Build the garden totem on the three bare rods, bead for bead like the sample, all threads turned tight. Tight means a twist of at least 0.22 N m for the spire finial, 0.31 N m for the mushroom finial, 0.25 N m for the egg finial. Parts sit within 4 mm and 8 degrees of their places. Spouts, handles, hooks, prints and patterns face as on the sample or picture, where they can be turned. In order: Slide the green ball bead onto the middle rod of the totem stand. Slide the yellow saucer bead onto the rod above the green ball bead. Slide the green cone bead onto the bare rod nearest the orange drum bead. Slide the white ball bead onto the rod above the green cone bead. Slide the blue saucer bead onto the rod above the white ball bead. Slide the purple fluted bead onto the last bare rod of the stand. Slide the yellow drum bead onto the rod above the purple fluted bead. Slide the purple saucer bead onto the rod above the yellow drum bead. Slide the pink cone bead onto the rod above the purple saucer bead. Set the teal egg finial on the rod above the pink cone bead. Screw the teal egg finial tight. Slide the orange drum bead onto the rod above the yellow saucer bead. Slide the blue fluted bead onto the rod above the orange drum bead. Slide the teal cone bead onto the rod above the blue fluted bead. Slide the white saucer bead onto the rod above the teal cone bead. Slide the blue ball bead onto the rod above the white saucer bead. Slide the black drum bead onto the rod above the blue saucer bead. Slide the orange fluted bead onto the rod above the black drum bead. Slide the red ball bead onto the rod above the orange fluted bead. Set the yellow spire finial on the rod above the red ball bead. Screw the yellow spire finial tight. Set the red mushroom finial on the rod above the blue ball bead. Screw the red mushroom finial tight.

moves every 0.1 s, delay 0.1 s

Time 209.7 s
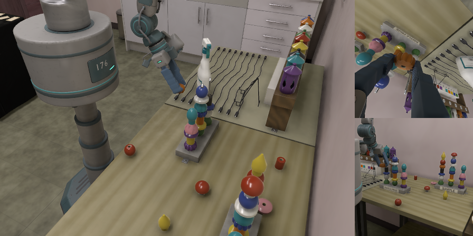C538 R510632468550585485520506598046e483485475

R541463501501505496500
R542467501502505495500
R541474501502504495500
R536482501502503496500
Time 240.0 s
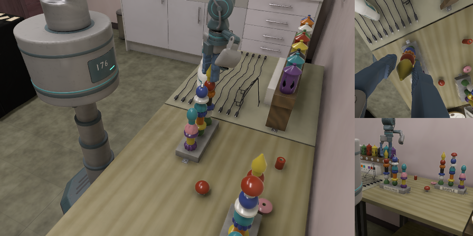C538 R536623461499600500549500413041e481482476

R503498508500446500500
R502499509500445500500
R500499509500445500500
R498499509500446500500
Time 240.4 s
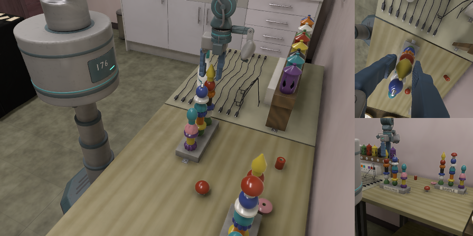C538 R538622464500600500597500477041e482482478

R497498509501446500500
R495499508501446500500
R493499507500446500500
R491498506500446499500
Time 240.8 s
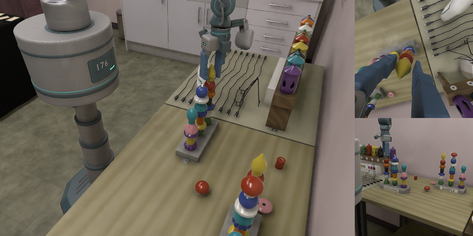C538 R537623468500600500584500555041e482481480

R490498504501445500500
R489499502500445500500
R490499500500446500500
R489499499500446500500
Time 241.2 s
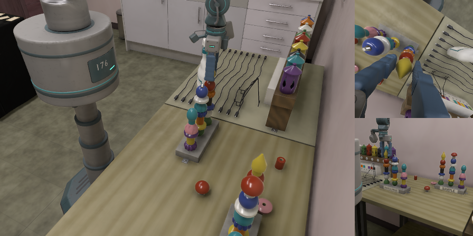C538 R534623470500600500517500599041e481479481

R490498497500446500500
R490498495500445500500
R492499493500445501500
R493499492500446501500
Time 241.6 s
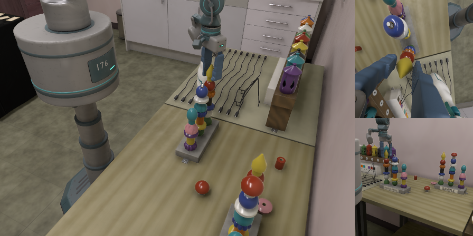C538 R530622469501600500439500580041e479478480

R495499491500446500500
R496499491500445500500
R498499490500445500500
R501499491500446500500
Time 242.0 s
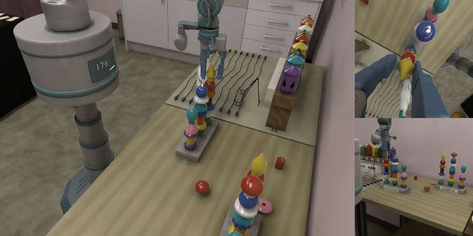C538 R528622465500600500401500510041e479478478

R503499491499446500500
R504499492499447500500
R504498494500454500500
R503498497500465500460
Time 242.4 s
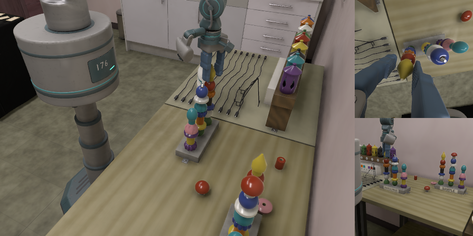C538 R530623461500600500424500435041e479479476

R502499499500481499500
R501499501500494499500
hold
hold
